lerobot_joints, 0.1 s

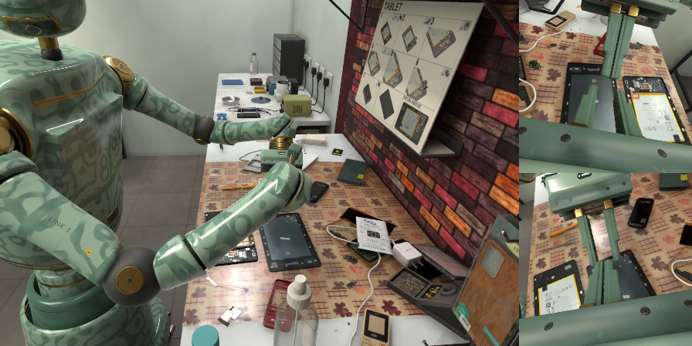R joints 64 14 -38 78 111 -94 -23, 591 10 129, -1 80 -59, 100 0 0, 1. L joints 60 23 -37 79 119 -89 -33, 591 44 110, 1 -85 -52, -100 -1 -1, 24. Torso joints 223. Base. Camera 567 -655 553, -4 87 -48, 100 5 1
{"right_j1.pos": 64.4, "right_j2.pos": 14.0, "right_j3.pos": -38.1, "right_j4.pos": 77.7, "right_j5.pos": 110.9, "right_j6.pos": -93.8, "right_j7.pos": -22.7, "right_grip.pos": 1, "left_j1.pos": 60.2, "left_j2.pos": 22.5, "left_j3.pos": -37.4, "left_j4.pos": 78.9, "left_j5.pos": 118.6, "left_j6.pos": -88.9, "left_j7.pos": -33.3, "left_grip.pos": 22, "t1.pos": 223.2, "forward.pos": 0.0, "left.pos": 0.0, "turn_left.pos": 0.0}

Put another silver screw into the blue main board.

{"right_j1.pos": 64.4, "right_j2.pos": 14.0, "right_j3.pos": -38.1, "right_j4.pos": 77.6, "right_j5.pos": 111.0, "right_j6.pos": -93.9, "right_j7.pos": -22.8, "right_grip.pos": 4, "left_j1.pos": 60.5, "left_j2.pos": 22.4, "left_j3.pos": -37.6, "left_j4.pos": 79.3, "left_j5.pos": 118.5, "left_j6.pos": -88.8, "left_j7.pos": -32.6, "left_grip.pos": 11, "t1.pos": 223.2, "forward.pos": -0.1, "left.pos": -0.1, "turn_left.pos": 0.0}
